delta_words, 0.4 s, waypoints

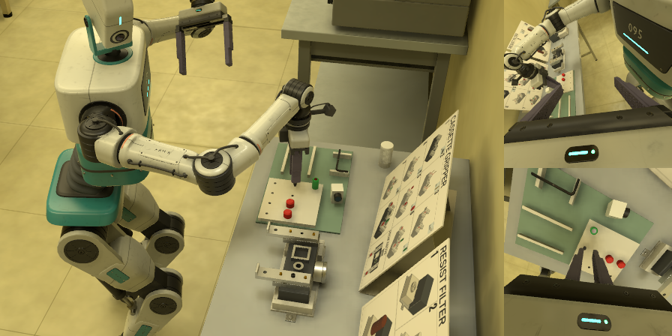R 95 1209 1383, 0 100 -1, 8 -1 -100, 22. L -143 1008 1608, 5 63 -77, -93 32 20, 128. Base. Camera 1269, -1 65 76, 100 2 0

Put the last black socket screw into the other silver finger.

R right 1 down 14 away 11 ccw 1 L near 1 B500500500
